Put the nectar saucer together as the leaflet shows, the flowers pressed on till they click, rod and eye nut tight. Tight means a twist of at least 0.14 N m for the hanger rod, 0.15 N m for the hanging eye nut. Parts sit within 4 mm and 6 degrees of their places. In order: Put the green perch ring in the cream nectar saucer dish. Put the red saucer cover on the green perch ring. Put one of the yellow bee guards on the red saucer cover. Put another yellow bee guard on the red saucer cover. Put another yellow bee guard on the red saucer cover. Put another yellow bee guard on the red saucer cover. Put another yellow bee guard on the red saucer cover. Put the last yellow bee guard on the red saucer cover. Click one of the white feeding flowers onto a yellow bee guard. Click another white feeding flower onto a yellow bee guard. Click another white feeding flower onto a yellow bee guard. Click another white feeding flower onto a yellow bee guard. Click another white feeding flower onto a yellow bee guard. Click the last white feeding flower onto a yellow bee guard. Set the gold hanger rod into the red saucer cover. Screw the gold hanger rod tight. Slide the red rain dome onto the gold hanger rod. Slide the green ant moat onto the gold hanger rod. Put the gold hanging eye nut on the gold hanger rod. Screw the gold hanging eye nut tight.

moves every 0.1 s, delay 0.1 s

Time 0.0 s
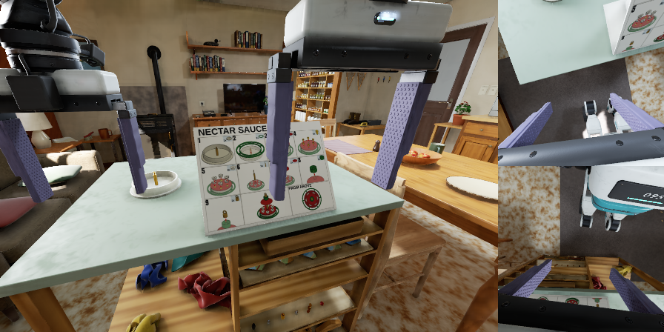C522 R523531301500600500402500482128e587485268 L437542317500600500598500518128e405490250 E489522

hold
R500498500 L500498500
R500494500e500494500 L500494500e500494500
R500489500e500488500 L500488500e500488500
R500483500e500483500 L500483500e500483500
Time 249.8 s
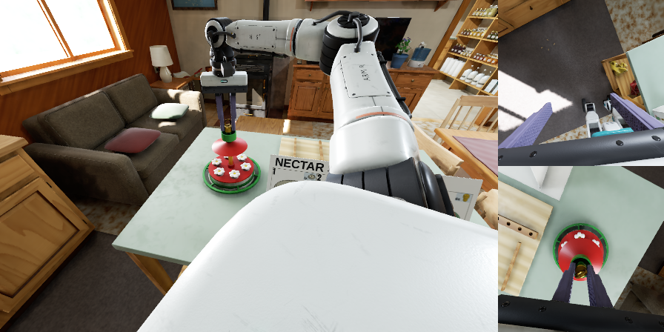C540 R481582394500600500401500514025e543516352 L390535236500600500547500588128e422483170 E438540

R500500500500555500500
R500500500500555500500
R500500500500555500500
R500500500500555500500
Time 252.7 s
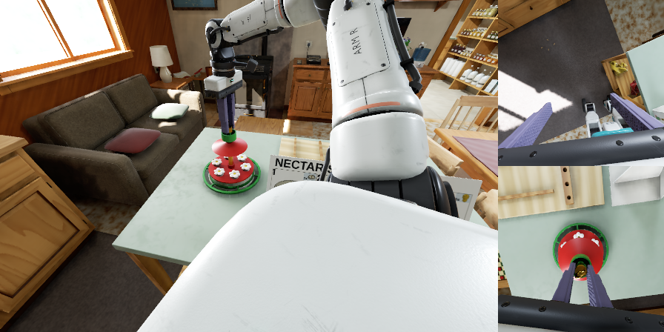C540 R481583394500600500452500412025e534498343 L390535237500600500547500588128e422483170 E438540

hold
R500500500500499500500
hold
R500499500500496500500
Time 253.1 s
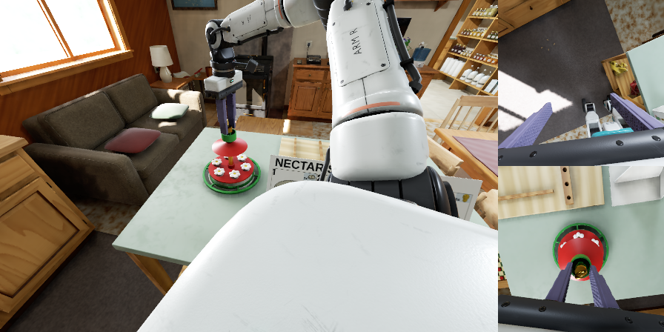C540 R481583394500600500452500412037e534498343 L390535236500600500547500588128e422483170 E438540

R500500500500477500500
R500500501500456500500
R500500501500447500500e509513507
R500500500500446500500
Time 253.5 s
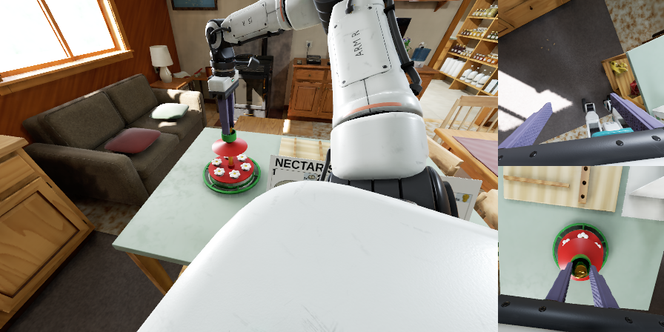C540 R481583394500600500495500400037e536501345 L390535237500600500547500588128e422484170 E438540

R500500500500445500500
R500500500500445500500
R500500500500446500500
R500500500500446500500
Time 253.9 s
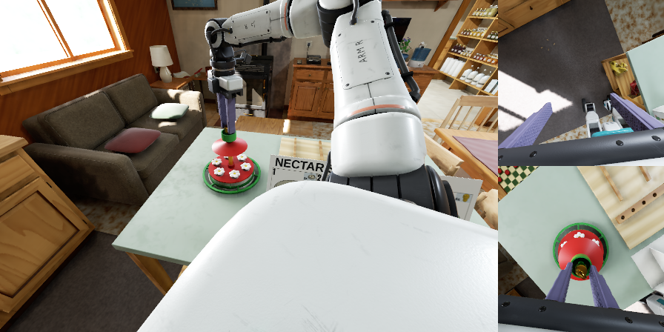C540 R481583394500600499571499429037e539505347 L390535237500600500547500588128e422483170 E438540

R500501500500445500500
R500500500500445500500
R500500500500446501500e506510504
R500500500500446501500
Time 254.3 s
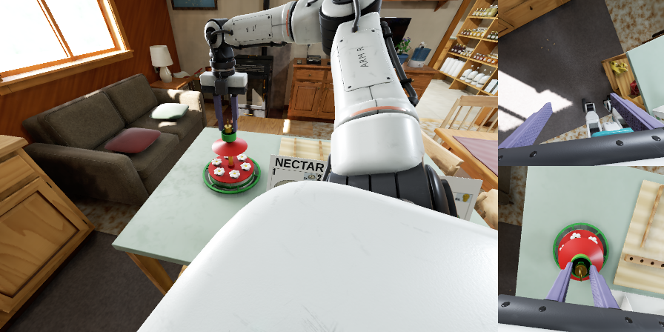C540 R481583394500600500600500505037e541509349 L390535237500600500547500588128e422483170 E438540

R500500500500445500500
R499500500500445500500
R500501500500445500500
R500500500500446500500
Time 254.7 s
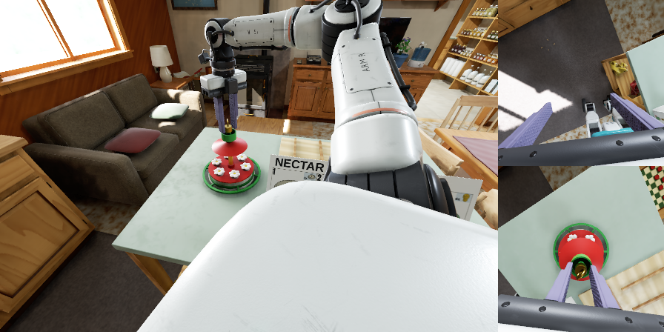C540 R481583394500600500563500577037e542511350 L390535237500600500547500588128e422483170 E438540

R500500500500446500500e503508503
R500500500500445500500
R500500500500445500500
R500500500500445500500
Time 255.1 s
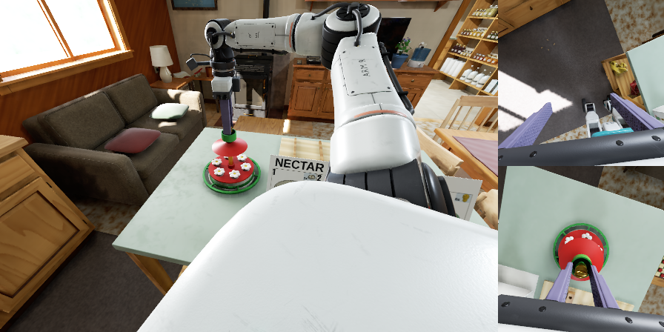C540 R481583394500600500485500599037e543514351 L390535237500600500547500588128e422483170 E438540

R500500500500446500500
R500500500500446500500
R500500500500445500500e501506502
R500500500500445500500
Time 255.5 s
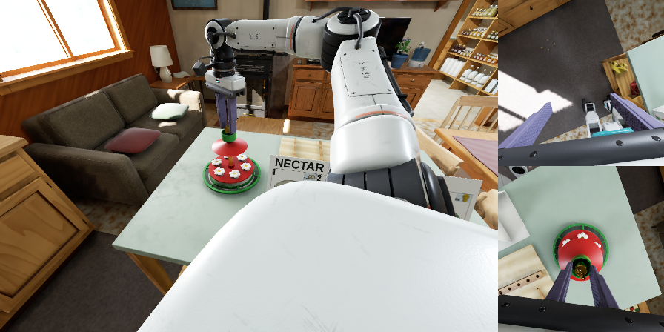C540 R481583394500600500417499556037e543516352 L390535237500600500547500588128e422483170 E438540

R500500500500446500500
R500500500500446499500
R500500500500445499500
R500500500500449500500e501506502
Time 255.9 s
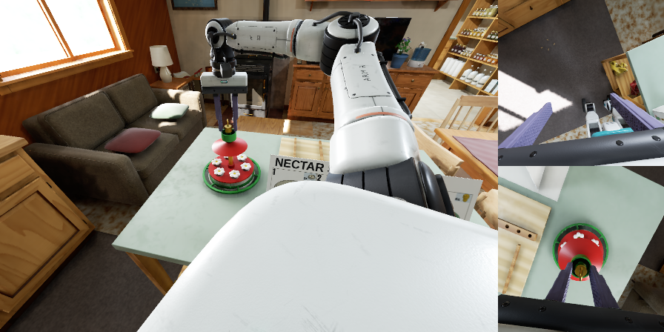C540 R481583394500600500403500476037e543517352 L390535236500600500547500588128e422483170 E438540

R500500500500469500500
R500501500500489500500
hold
R500500500500500500463
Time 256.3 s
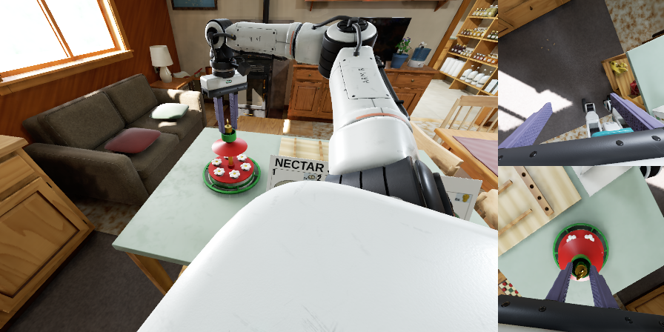C540 R481583394500600500419500441037e543519352 L390535237500600500547500588128e422483170 E438540

hold
hold
hold
hold
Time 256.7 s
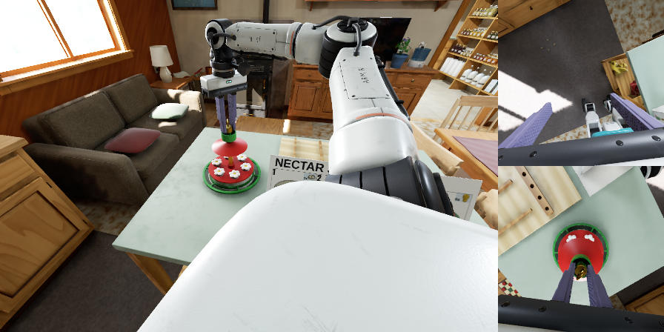C540 R481583394500600500419500441025e543519352 L390535237500600500547500588128e422483170 E438540

hold
R500500500500504500500
R500500500500523500500
R500500500500544500500
R500500500500553500500
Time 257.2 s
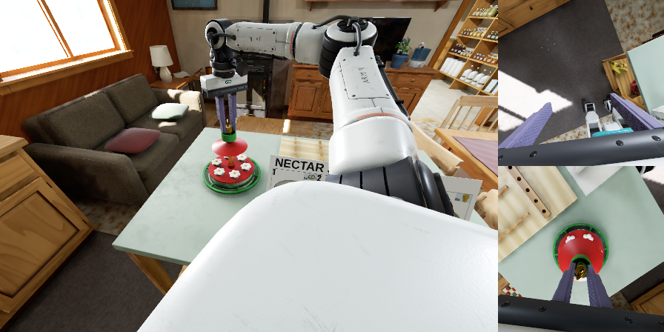C540 R481583394500600500407500462025e543518352 L390535237500600500547500588128e422483170 E438540

R500500500500554500500
R500500500500555500500e500498499
R500500500500555500500
R500500500500554500500
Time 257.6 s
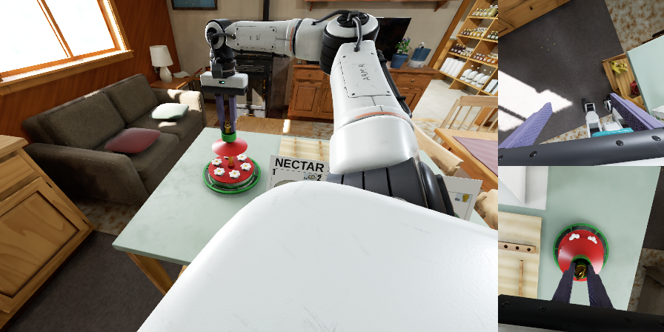C540 R481583394500600500410500543025e543516352 L390535236500600500547500588128e422483170 E438540

R500500500500554500500
R500500500500555500500e499498500
R500500500500555500500
R500500500500555500500
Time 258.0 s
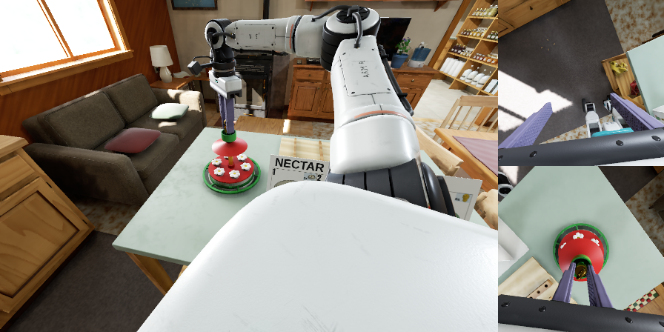C540 R481583394500600500471500596025e543515351 L390535237500600500547500588128e422483170 E438540

R500500500500555500500
R500500500500555500500
R500500500500554500500
R500500500500554500500e498496499
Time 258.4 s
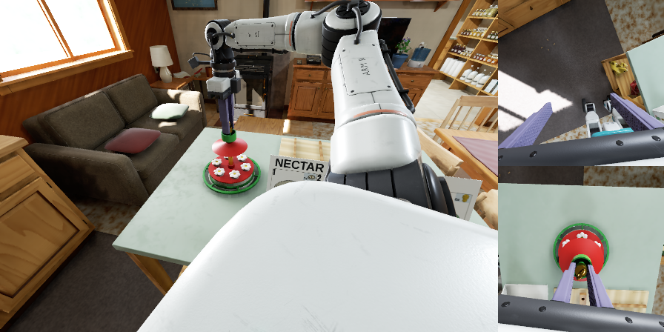C540 R481583394500600500551500586025e542511350 L390535237500600500547500588128e422483170 E438540

R500500500500555500500
R500500500500555500500
R500500500500554500500
R500500500500554500500
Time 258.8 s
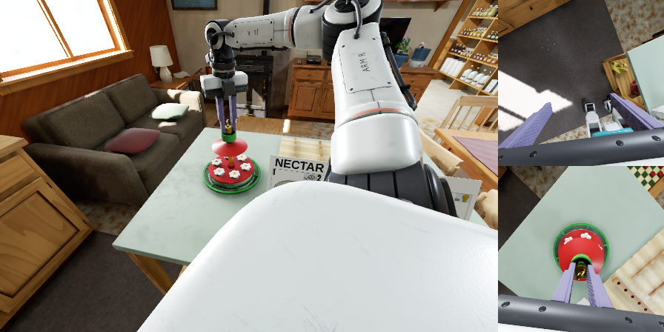C540 R481583394500600500598500520025e541509349 L390535237500600500547500588128e422483170 E438540

R500500500500555500500e497495498
R500500500500555500500
R500500500500555500500
R500500500500555500500
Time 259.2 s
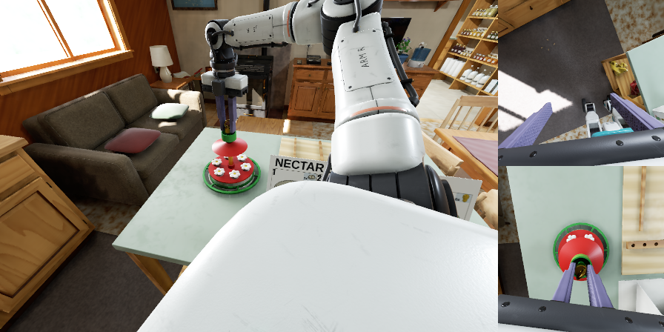C540 R481583394500600500581500441025e539506348 L390535236500600500547500588128e422483170 E438540

R500500500500554500500
R500500500500554500500
R500500500500555500500e494492496
R500500500500555500500
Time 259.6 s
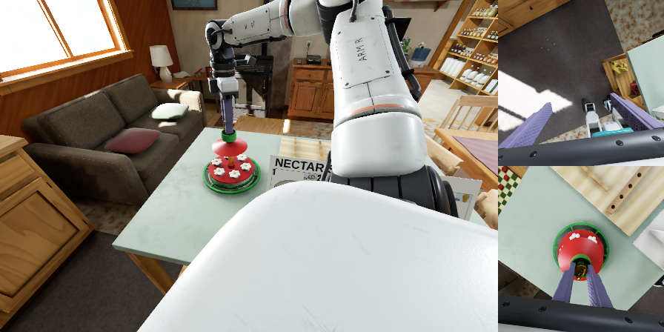C540 R481583394500600500511500401025e537501346 L390535237500600500547500588128e422484170 E438540

R500500500500551500500
R500500500500531500500
R500500500500511500500
hold
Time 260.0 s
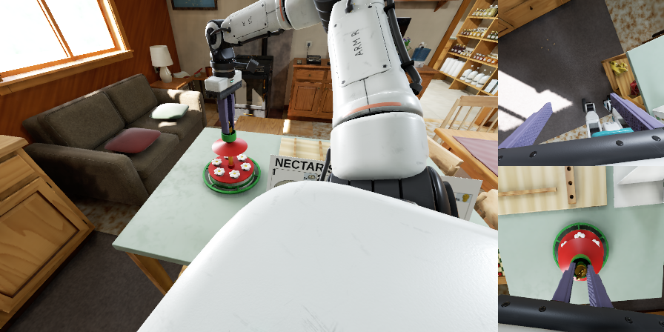C540 R481583394500600500453500412025e534498344 L390535237500600500547500588128e422483170 E438540

hold
R500500500500499500512
hold
hold
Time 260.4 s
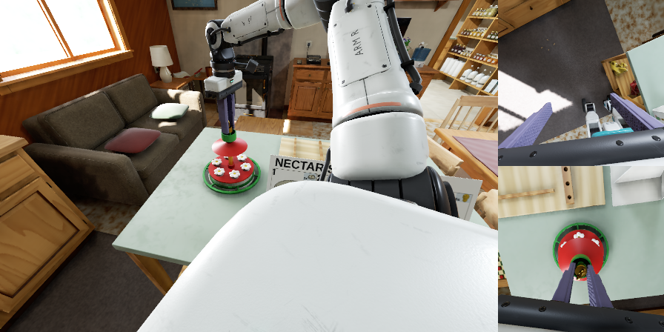C540 R481583394500600500453500412025e534498344 L390535237500600500547500588128e422483170 E438540

hold
hold
hold
R500500500500497500500
R500500500500479500500
